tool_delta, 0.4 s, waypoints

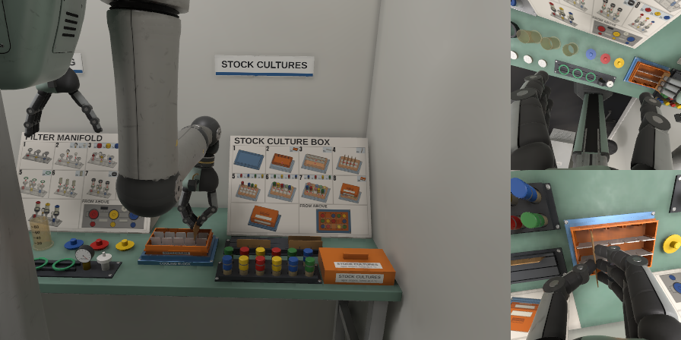R -148 434 886, -11 99 -9, -99 -11 4, 0, tips 0 -8 144, 23 6 146, 0 6 147, -23 7 146. L -463 195 901, 0 100 0, 98 0 19, 126, tips 0 76 145, 23 -74 147, 0 -74 147, -23 -74 147. Base. Camera 529, 0 32 95, 100 -1 0

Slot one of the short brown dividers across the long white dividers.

R497499512500499501500t500510496i500496498m500493497r500496498 L500500500500500500500 B500500500
